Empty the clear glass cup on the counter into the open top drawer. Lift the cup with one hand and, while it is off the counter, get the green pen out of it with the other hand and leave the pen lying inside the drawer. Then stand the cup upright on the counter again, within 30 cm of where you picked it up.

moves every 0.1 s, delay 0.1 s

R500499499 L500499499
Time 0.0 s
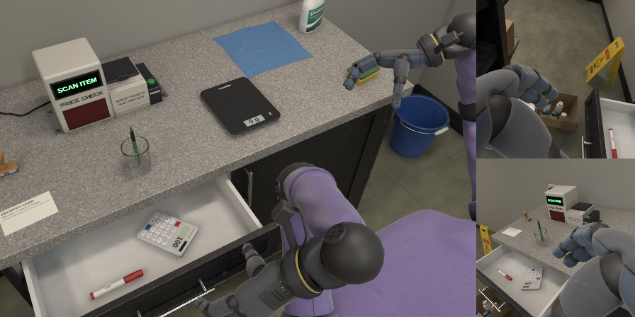C547 R568637419453566441424504565082t517489604i526592607m507592607e646670445 L496646324457568559559472576083t517511604i526408607m507408607e530655372

L498498503499500501500
L495495509498501503500
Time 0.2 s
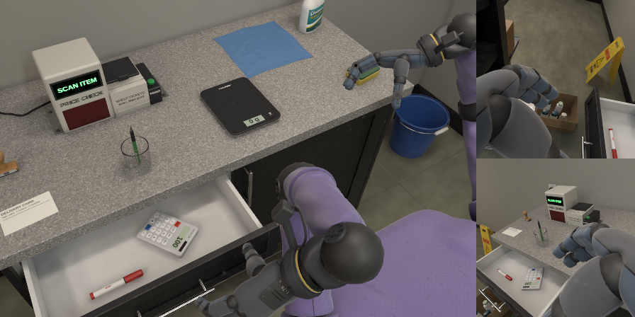C547 R568637419453566441424504565082t517489604i526592607m507592607e646670445 L496646324457568559559472576083t517511604i526408607m507408607e530655372

L490492517496501507500e494516512
L485489526494502510500e491523516
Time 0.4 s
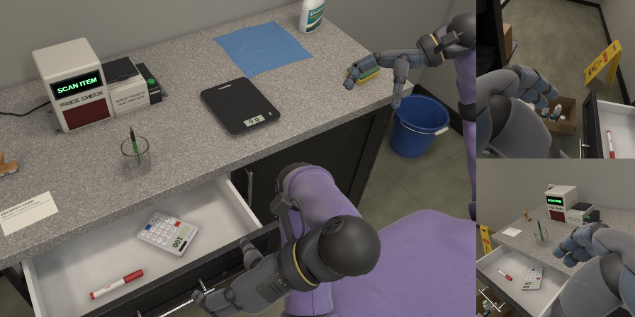C547 R568637419453566441424504565082t517489604i526592607m507592607e646670445 L495645327455568558561476576083t517511604i526408607m507408607e530656373

L480486535492502512500e487530519
L477483541490503514500e485532518
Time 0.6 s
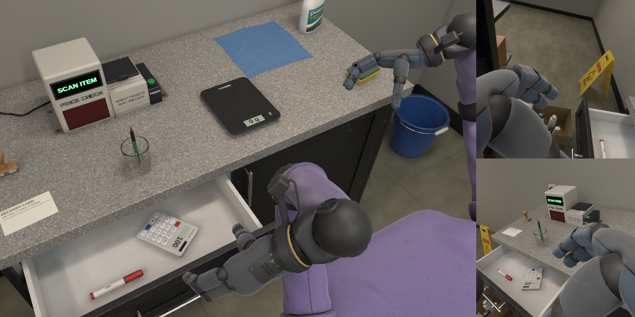C547 R567637419453566441424504565082t517489604i526592607m507592607e646670445 L491642333450567555563485576083t517511604i526408607m507408607e528660376

R501498498 L476482544490503515500e480534516
Re499502501 L476482544490503515500e476533512
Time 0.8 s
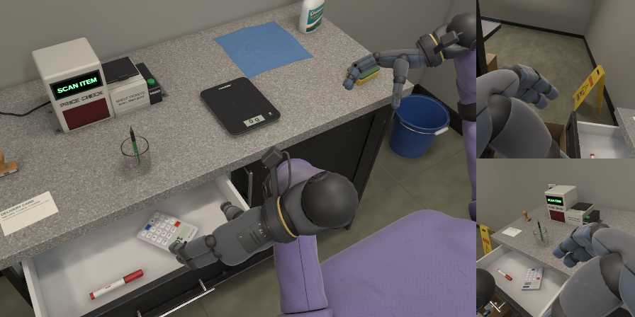C547 R568637419453566441424504565082t517489604i526592607m507592607e646670445 L484638345443565550566501575083t517511604i526408607m507408607e523670382

L475482545490503515500e472532508
L475481544490504516500e473528504
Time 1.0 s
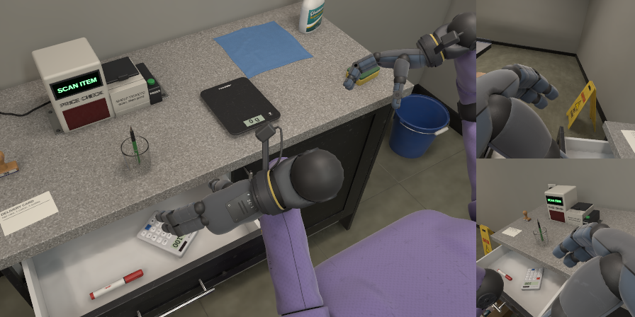C547 R568637419453566441424504565082t517489604i526592607m507592607e646670445 L480635353438563547567511574083t517511604i526408607m507408607e520673383

L475482544490504516500e469527500
L475482545490504516500e467524496
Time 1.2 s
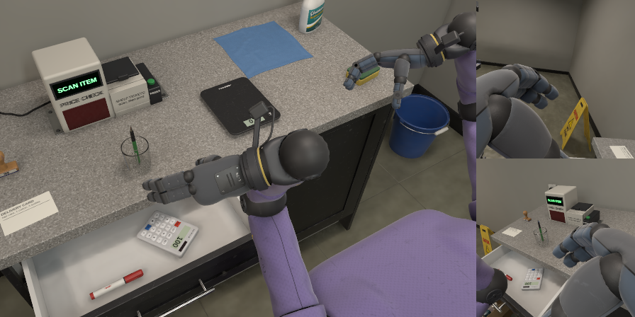C547 R568637419453566441424504565082t517489604i526592607m507592607e646670445 L473630365431558543566528569083t517511604i526408607m507408607e511681383

L474482545490503516500e465522492
L475482544490503516500e472518492
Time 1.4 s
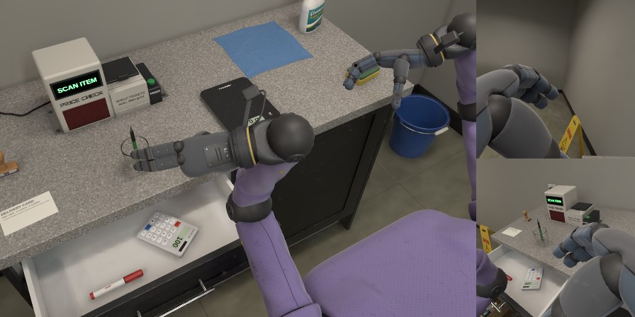C547 R568637419453566441424504565082t517489604i526592607m507592607e646670445 L469627373427554541565537566083t517511604i526408607m507408607e507684383

L475482544490504516500e481515494
L476481544490504516500e486512495
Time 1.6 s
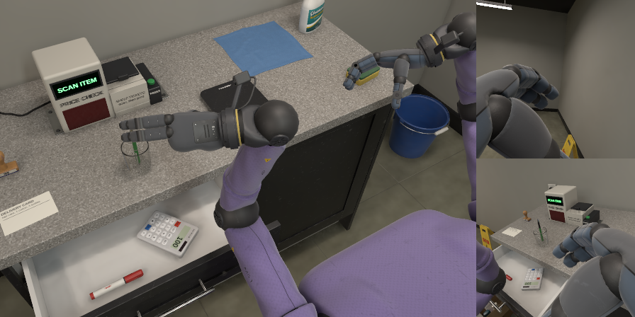C547 R568637419453566441424504565082t517489604i526592607m507592607e646670445 L463624383422548539561550562083t517511604i526408607m507408607e501687381

L477483540490503514500
L480486535492503513500e490506496
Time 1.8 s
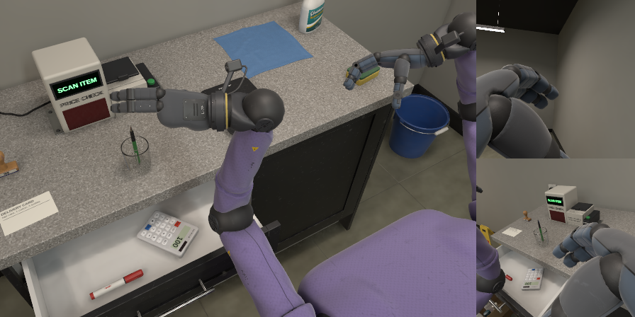C547 R568637419453566441424504565082t517489604i526592607m507592607e646670445 L458620392418542538557561556083t517511604i526408607m507408607e498689380

L485488527494503510500e488503493
L489491518496502507500e485499490
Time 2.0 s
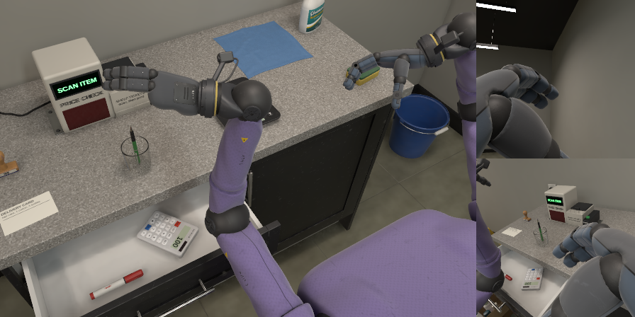C547 R568637419453566441424504565082t517489604i526592607m507592607e646670445 L453617401415537537551570550083t517511604i526408607m507408607e495690378

L494494508498501504500e490499493
L498497502e496501497
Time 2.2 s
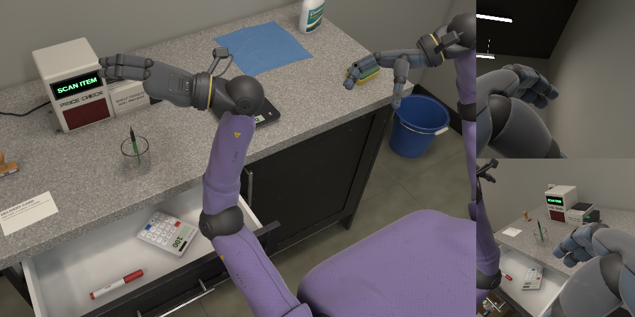C547 R568637419453566441424504565082t517489604i526592607m507592607e646670445 L452616403414535537550572549083t517511604i526408607m507408607e493689377

L501498499500500501500
hold
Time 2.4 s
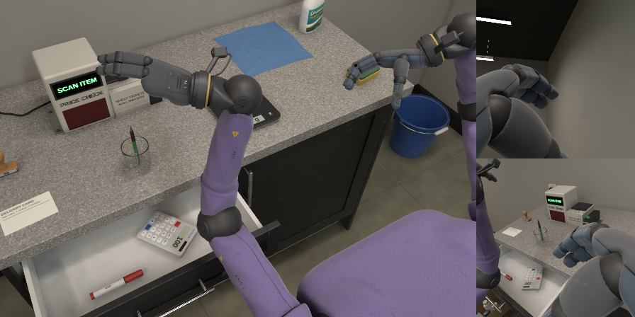C547 R568637419453566441424504565082t517489604i526592607m507592607e646670445 L452615404413534537549573548083t517511604i526408607m507408607e492689376

hold
hold
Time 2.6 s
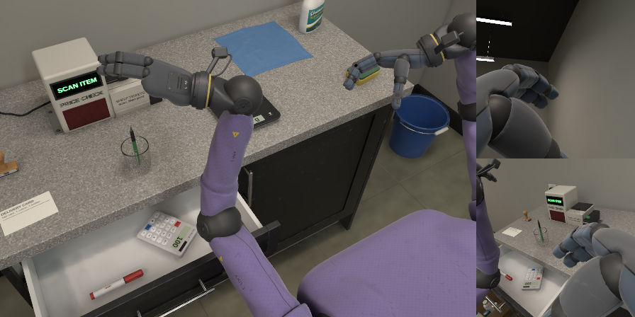C547 R568637419453566441424504565082t517489604i526592607m507592607e646670445 L452616404413534537549573548083t517511604i526408607m507408607e492689376

L501498498
L501497497
hold
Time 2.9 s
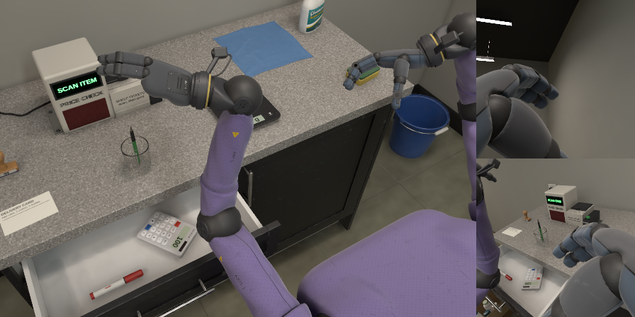C547 R568637419453566441424504565082t517489604i526592607m507592607e646670445 L452616404413534537549573548083t517511604i526408607m507408607e492689376

hold
hold
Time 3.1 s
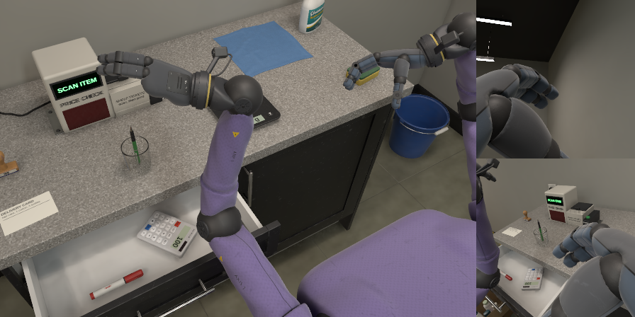C547 R568637419453566441424504565082t517489604i526592607m507592607e646670445 L452615404413534537549573548083t517511604i526408607m507408607e492689376

hold
L500498499501501501500
L498497501502502503500e494503497
L496497503503504504500e489505493
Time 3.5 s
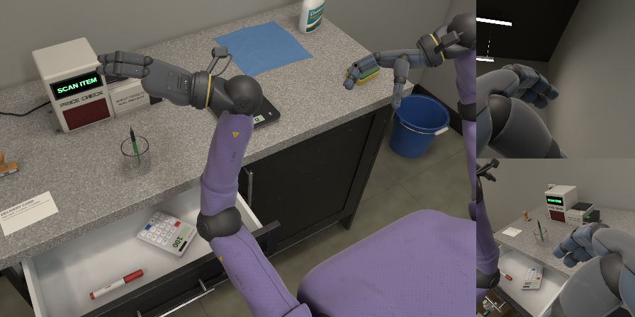C547 R568637419453566441424504565082t517489604i526592607m507592607e646670445 L452615404413533538549573549083t517511604i526408607m507408607e491689375

L494497505503506506500e485506490
L494498507504508507500e482508487
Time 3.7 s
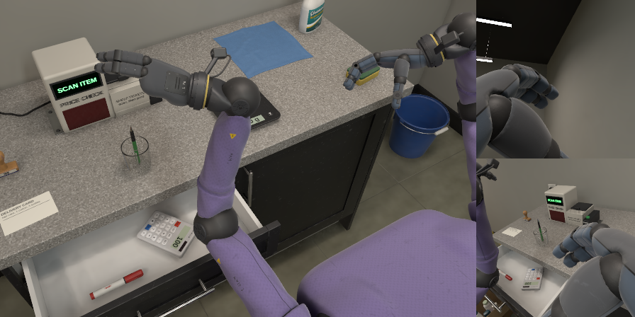C547 R568637419453566441424504565082t517489604i526592607m507592607e646670445 L450614405414529541548573549083t517511604i526408607m507408607e488690373

L493500511504510507500e479510483
L492503514504512508500e477511481
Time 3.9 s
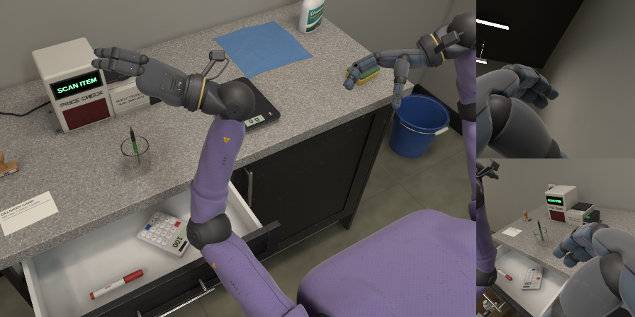C547 R568637419453566441424504565082t517489604i526592607m507592607e646670445 L449614406415524546547574548083t517511604i526408607m507408607e486691372

L492507516504514507500e475512477
L491514519503516505500e474513473
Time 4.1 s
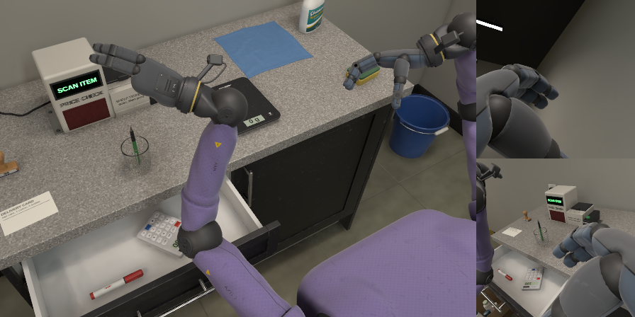C547 R568637419453566441424504565082t517489604i526592607m507592607e646670445 L448615410418518554547575546083t517511604i526408607m507408607e481693368

L492520520502518503500e475513470
L491529522501520500500e475514466
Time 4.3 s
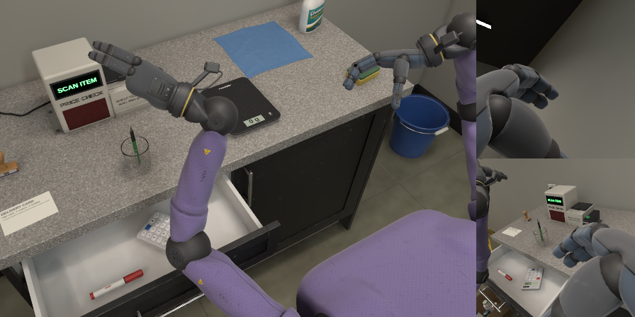C547 R568637419453566441424504565082t517489604i526592607m507592607e646670445 L445619416426513566550576542083t517511604i526408607m507408607e472697359

L491538522499521497500e476514463
L489547520498521493500e478514460
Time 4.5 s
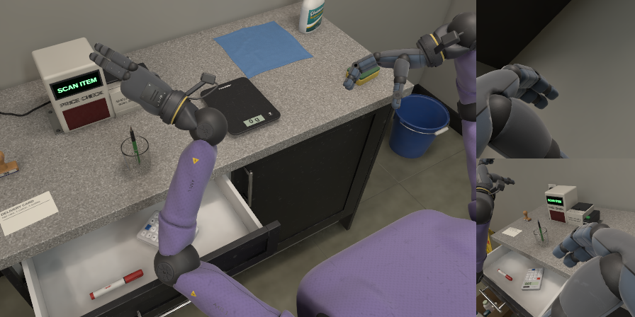C547 R568637419453566441424504565082t517489604i526592607m507592607e646670445 L444626421436513576556576534083t517511604i526408607m507408607e467699351

L489554516498520488500e481512459
L489560511497519484500e484511458
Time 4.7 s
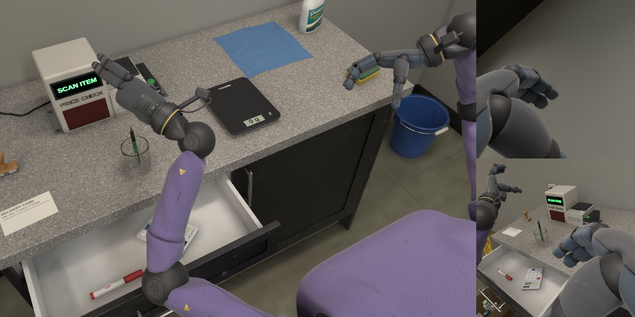C547 R567637419453566441424504565082t517489604i526592607m507592607e646670445 L442634425446516583562574526083t517511604i526408607m507408607e464701346

L489564506497517480500e487510458
L490565500497515478500e491509461
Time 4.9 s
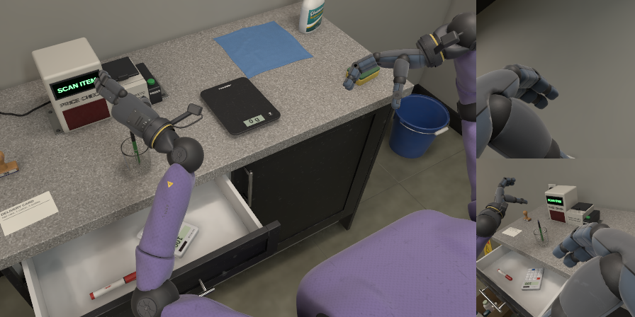C547 R567637419453566441424504565082t517489604i526592607m507592607e646670445 L440647428460523589573566515083t517511604i526408607m507408607e461703337

L491565495497512476500e493508461
L492561490497509475500e496505466
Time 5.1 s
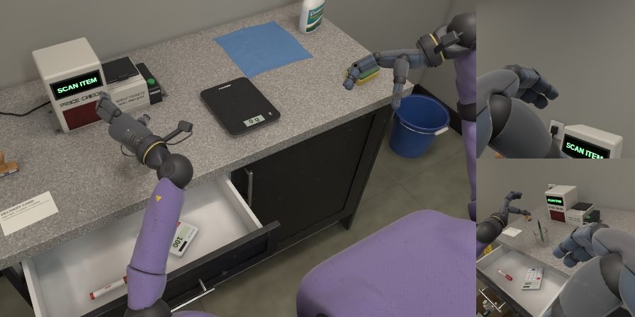C547 R567637419453566441424504565082t517489604i526592607m507592607e646670445 L438662428475530592584554505083t517511604i526408607m507408607e458705328

L492557487497506476500e498505468
L495549486498504478500e499503472
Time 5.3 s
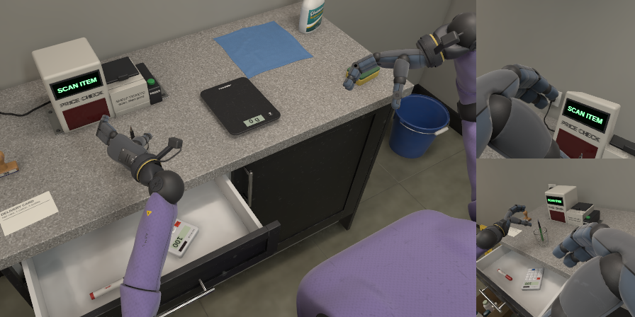C547 R567637419453566441424504565082t517489604i526592607m507592607e646670445 L436679426490537592594533497083t517511604i526408607m507408607e457707316

L496543485499503480500e500503477
L497533487499501483500e501502482
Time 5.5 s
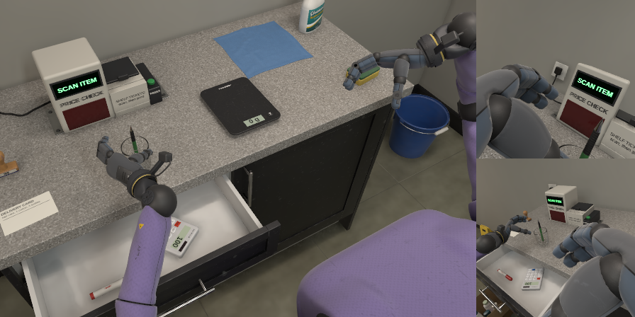C547 R567637419453566441424504565082t517489604i526592607m507592607e646670445 L435687423497538592598521495083t517511604i526408607m507408607e457707313

L499523488499500487500e501501487
L500515492499500491500e500501493
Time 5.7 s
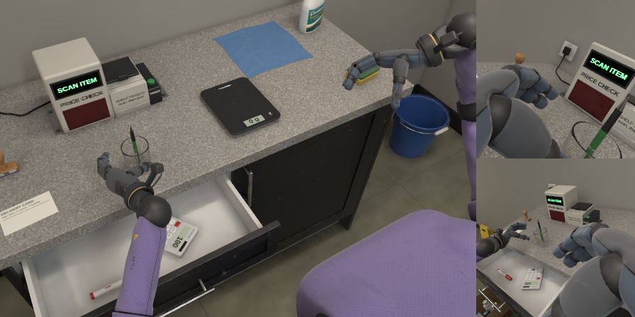C547 R567637419453566441424504565082t517489604i526592607m507592607e646670445 L434695421503539592599508494083t517511604i526408607m507408607e457707309

L500508496e500501498
hold
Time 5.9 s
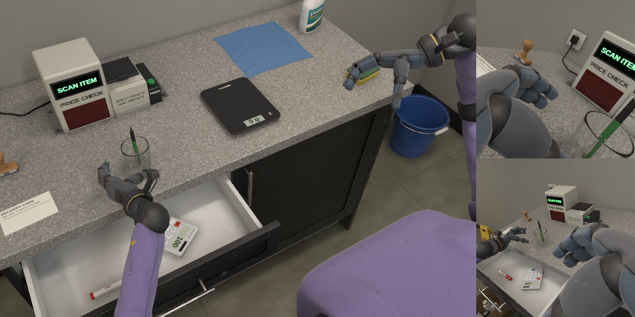C547 R567637419453566441424504565082t517489604i526592607m507592607e646670445 L434700419506539592600500494083t517511604i526408607m507408607e457707306

hold
hold
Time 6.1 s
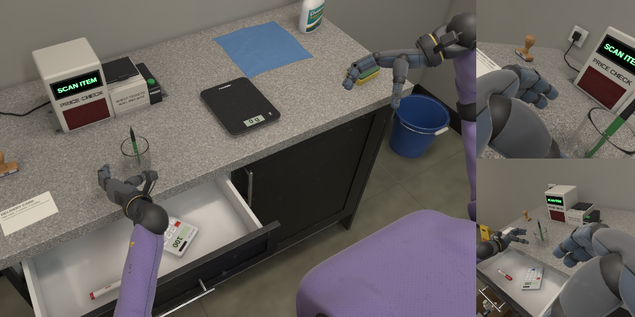C547 R567637419453566441424504565082t517489604i526592607m507592607e646670445 L434700419506539592600500494083t517511604i526408607m507408607e457707306

L501499500500500500500
L501499503
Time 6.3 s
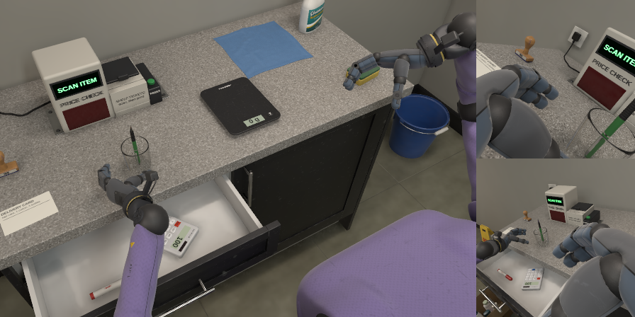C547 R567637419453566441424504565082t517489604i526592607m507592607e646670445 L434700419506539592600500494083t517511604i526408607m507408607e457707306

L502502510
L502505519
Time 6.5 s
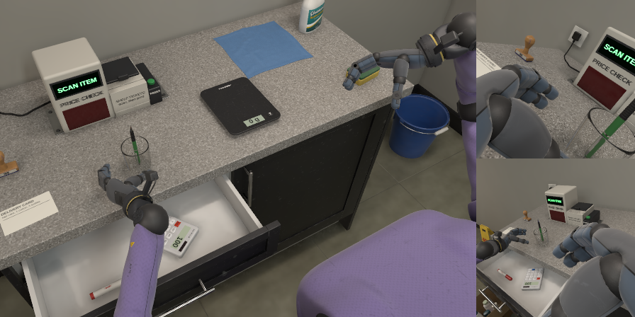C547 R567637419453566441424504565082t517489604i526592607m507592607e646670445 L434700420506539592600500494083t517511604i526408607m507408607e457708308

L502509528
L503510532t500496501i500505500m500505500
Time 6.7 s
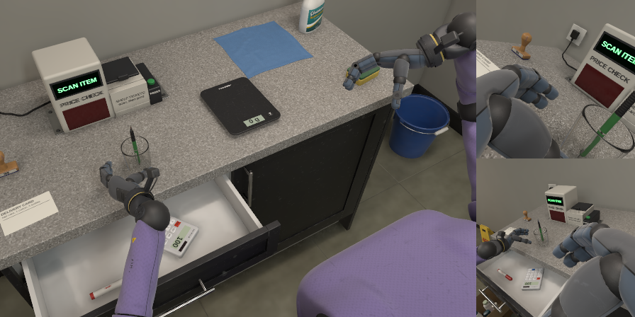C547 R567637419453566441424504565082t517489604i526592607m507592607e646670445 L434702425506539592600500493083t517511604i526408607m507408607e457709313

L504510533
L503509529i500505500m500505500
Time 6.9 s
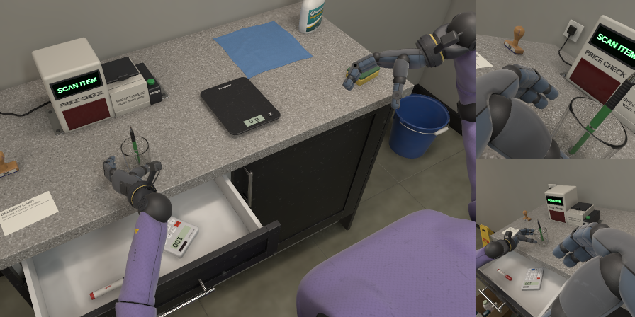C547 R567637419453566441424504565082t517489604i526592607m507592607e646670445 L435704430506539592600500493083t517510604i526409607m507409607e457710317

L502507523t500493501i500505500m500505500
L501504514i500505500m500505500
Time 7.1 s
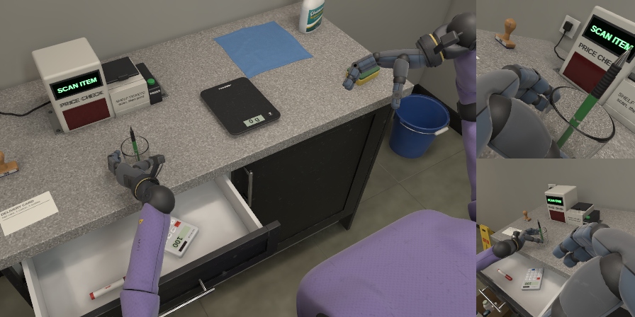C547 R567637419453566441424504565082t517489604i526592607m507592607e646670445 L435707438506539592600500493078t517507605i526413607m507413607e458712325

L501501506t500494500i500505500m500505500
Lt500498500i500505500m500505500
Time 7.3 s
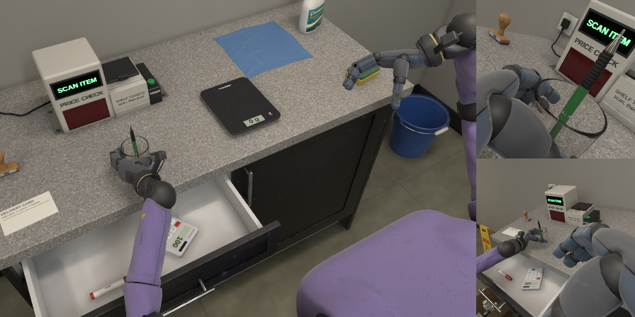C547 R567637419453566441424504565082t517489604i526592607m507592607e646670445 L435708440506539592600500493072t517503606i526416607m507416607e458712326

R501499499 L501498499t500502500i500505500m500505500
Li500505500m500505500
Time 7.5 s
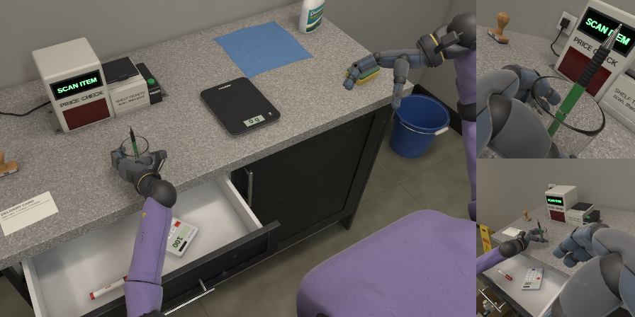C547 R567637419453566441424504565082t517489604i526592607m507592607e646670445 L435708441506539592600500494067t517501606i526418607m507418607e458712327

Li500505500m500505500
Li500505500m500505500
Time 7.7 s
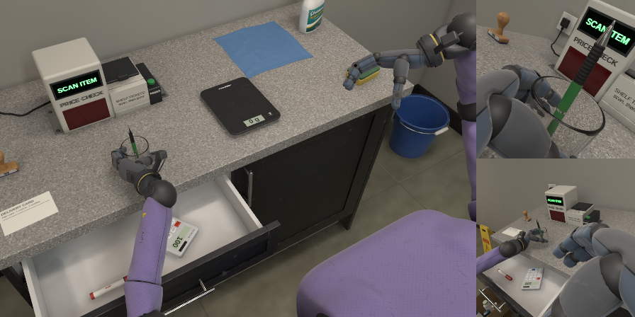C547 R567637419453566441424504565082t517489604i526592607m507592607e646670445 L435708441506539592600500494066t517503606i526422607m507422607e458712327

Li500505500m500499500
Li500505500m500499500
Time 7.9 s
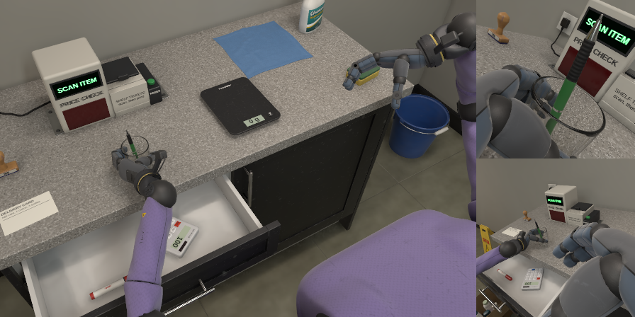C547 R567637419453566441424504565082t517489604i526592607m507592607e646670445 L435708441506539592600500494065t517504606i526424607m507424607e458712327

Li500505500
hold
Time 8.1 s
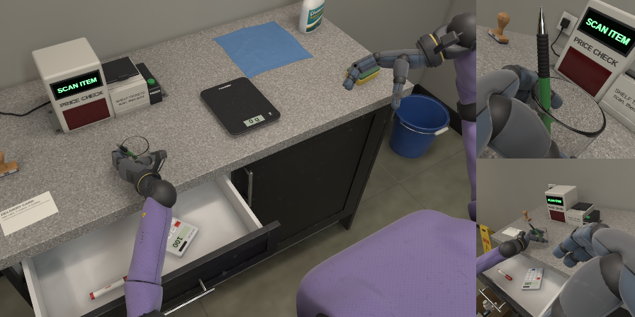C547 R567637419453566441424504565082t517489604i526592607m507592607e646670445 L435708441506539592600500494065t517504606i526424607m507424607e458712327

L502497499
Li500501500m500500499
Lt500489502i500507500m500504500
